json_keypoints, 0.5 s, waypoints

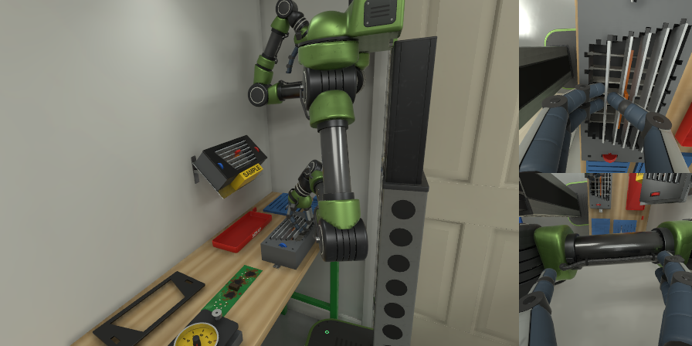R 253 -229 1514, 0 0 -100, 100 0 0, 126, tips 0 -75 146, 12 74 147, -12 74 147. L 217 53 940, 1 1 -100, 99 -13 1, 2, tips 0 11 144, 12 -9 146, -12 -9 146. Base. Camera -54 969 1471, 40 -86 -31, -92 -40 -7
{"right": {"points": [253.1, -228.5, 1633.6, 179.8, -228.5, 1513.7, 325.9, -228.5, 1513.4], "thumb": [0.0, -74.9, 145.6], "index": [11.5, 73.6, 146.7], "middle": [-11.5, 73.6, 146.7]}, "left": {"points": [215.1, 50.8, 1059.6, 227.9, 51.1, 939.8, 205.6, 54.0, 939.5], "thumb": [0.0, 10.7, 144.2], "index": [11.5, -9.2, 145.7], "middle": [-11.5, -8.7, 146.3]}, "base": [0.0, 0.0, 0.000]}

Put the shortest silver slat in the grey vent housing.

{"right": {"points": [253.0, -228.6, 1633.6, 179.6, -228.5, 1513.8, 325.7, -228.5, 1513.4]}, "left": {"points": [215.7, 41.1, 1081.0, 228.3, 41.4, 961.2, 206.3, 44.3, 960.9], "thumb": [0.0, 10.5, 144.1], "index": [11.5, -9.0, 145.6], "middle": [-11.5, -8.7, 146.2]}}
